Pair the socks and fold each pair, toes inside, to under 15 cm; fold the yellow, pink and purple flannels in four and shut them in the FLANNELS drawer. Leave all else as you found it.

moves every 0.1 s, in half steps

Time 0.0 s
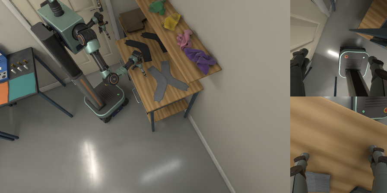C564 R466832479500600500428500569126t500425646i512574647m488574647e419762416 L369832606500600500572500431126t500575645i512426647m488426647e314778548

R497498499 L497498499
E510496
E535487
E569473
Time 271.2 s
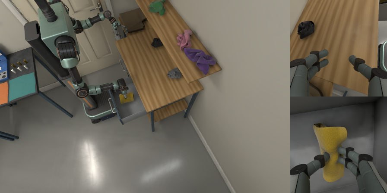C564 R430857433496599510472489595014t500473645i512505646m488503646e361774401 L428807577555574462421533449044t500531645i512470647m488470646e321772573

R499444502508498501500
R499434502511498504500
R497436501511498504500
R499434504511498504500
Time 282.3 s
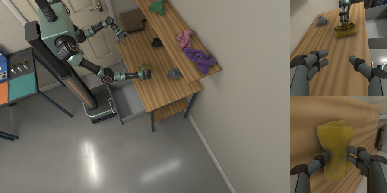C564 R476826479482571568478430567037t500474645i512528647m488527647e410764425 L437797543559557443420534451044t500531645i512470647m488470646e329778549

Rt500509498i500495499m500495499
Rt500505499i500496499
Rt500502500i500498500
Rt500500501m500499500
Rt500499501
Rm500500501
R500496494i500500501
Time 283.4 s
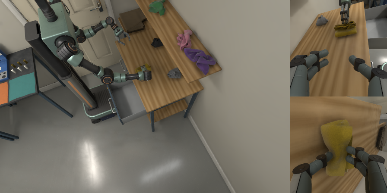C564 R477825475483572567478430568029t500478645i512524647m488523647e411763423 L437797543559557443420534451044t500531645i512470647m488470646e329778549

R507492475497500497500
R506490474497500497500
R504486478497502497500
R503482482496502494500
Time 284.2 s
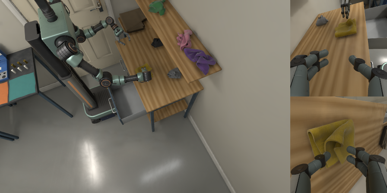C564 R480819466488576564475436572036t500473646i512526647m488526647e409763416 L437797543559557443420534451044t500531645i512470647m488470646e329778549

R503480482496502494500
R503480482
R503480482495500496500
R501482485
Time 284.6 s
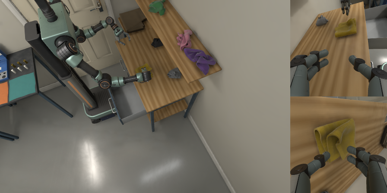C564 R481816462491578562473439574037t500473646i512526647m488526647e408763412 L437797543559557443420534451044t500531645i512470647m488470646e329778549

hold
hold
hold
B503500500
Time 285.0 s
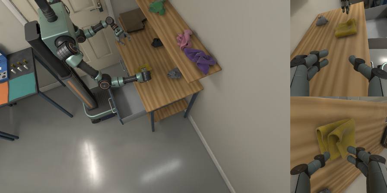C564 R481815461492579561473439575037t500473646i512526647m488526647e408763411 L437797543559557443420534451044t500531645i512470647m488470646e329778549

B514500500
B529500501
B542500501
B546500501
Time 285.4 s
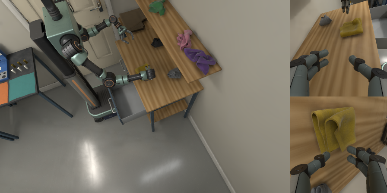C564 R492814466492579561473439575037t500473646i512526647m488526647e417763416 L449797547559557443420535451044t500531645i512470647m488470646e339778552

B543500500
B530500500
B513500500
hold
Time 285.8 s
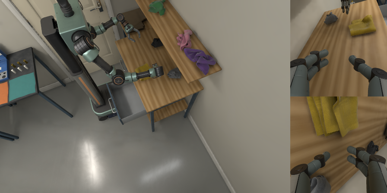C564 R505815470491579561473439575037t500473646i512526647m488526647e430763420 L461798552559558443420534451044t500531645i512470647m488470646e351778557

hold
R496496499501502498500
R507502505
hold
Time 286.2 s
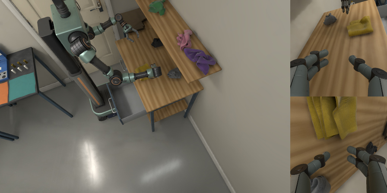C564 R503815470492579561473439575037t500473646i512526647m488526647e429763420 L459797551559557443420534451044t500531645i512470647m488470646e351778557

hold
hold
hold
hold
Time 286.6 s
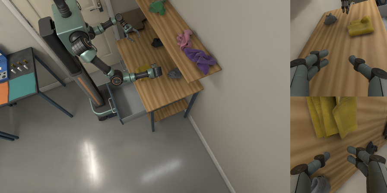C564 R503815470492579561473439575037t500473646i512526647m488526647e429763420 L459797551559557443420534451044t500531645i512470647m488470646e351778557

hold
R496512509497492503500t500502499i500498499m500498499
R491524518495482507500t500507498i500495499m500495499
R489528524495478509500t500503499i500498499m500498499
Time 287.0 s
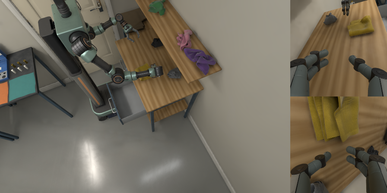C564 R502818472485579559469440573030t500476645i512524646m488524646e431763424 L459798551559558443420534451044t500531645i512470647m488470646e351778557

R488528521493478508500t500506499i500495499m500495499
R488528521493478508500t500498501i500501501m500500501
R488526521493478506500i500501501m500501501
R488520519497484503500
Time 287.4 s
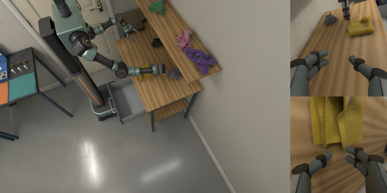C564 R499824476472581552461441571030t500476645i512523647m488523646e438759433 L459797551559557443420534451044t500531645i512470647m488470646e351778557

R486516518497492501500
R487514516498496499500
R487514516500496500500
R492508510
